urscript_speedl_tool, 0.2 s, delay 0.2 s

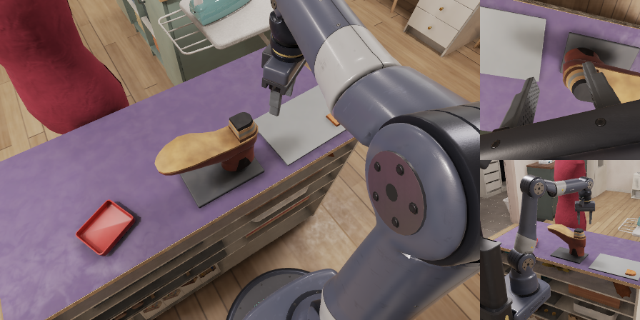R 79 442 411, 0 100 -1, -49 -1 -87, 53. Base. Camera 731, -2 86 51, 100 2 0

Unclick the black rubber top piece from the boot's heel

speedl(in_tool([-0.053, -0.001, 0.021, 0.00, 0.01, -0.69]), a=5)
rq_move(131)
set_base([0.000, 0.000, 0.00])
